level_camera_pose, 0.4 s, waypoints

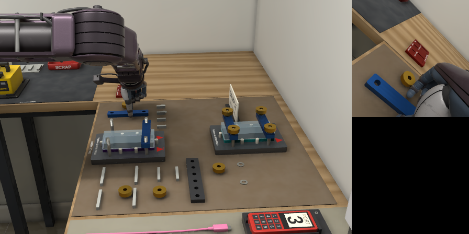R -134 519 1001, 0 100 0, -5 0 100, 17, tips 12 18 104, 13 61 105, 5 36 62, -8 34 56, -18 33 50. Base. Camera 537, -1 48 88, 100 2 0
R466630500500600500495500600017t500500500i500500500m500500500r500500500l500500500 B500500500

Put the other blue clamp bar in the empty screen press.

R466631500500600500495500600013t500505500i500495500r500500499l500500499
